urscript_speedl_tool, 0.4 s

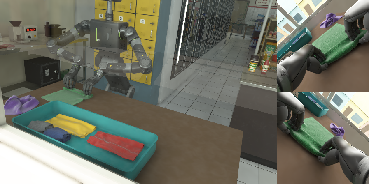R -441 641 1545, 0 98 -20, -33 -19 -93, 13, tips 16 30 124, 22 58 126, 4 60 125, -13 60 121, -28 61 109. L -311 642 1470, -16 98 -11, 57 18 80, 14, tips 15 -31 124, 21 -60 126, 4 -59 125, -12 -59 122, -28 -60 109. Base. Camera 1463, 3 38 92, 100 -9 0

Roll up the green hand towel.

speedl(in_tool([0.000, 0.013, 0.003, 0.00, 0.00, 0.00]), a=5) # right
rq_move(255) # right
set_thumb([0.000, 0.010, 0.001]) # right
set_index([-0.002, -0.018, -0.001]) # right
set_middle([0.000, -0.016, 0.001]) # right
set_ring([0.000, -0.015, 0.000]) # right
set_little([0.002, -0.016, 0.000]) # right
speedl(in_tool([0.000, -0.014, 0.000, 0.00, 0.00, 0.00]), a=5) # left
rq_move(255) # left
set_thumb([-0.002, -0.013, 0.001]) # left
set_index([0.000, 0.018, -0.001]) # left
set_middle([0.000, 0.017, 0.000]) # left
set_ring([0.000, 0.016, 0.000]) # left
set_little([-0.001, 0.018, 0.000]) # left
set_base([0.000, 0.000, 0.000])
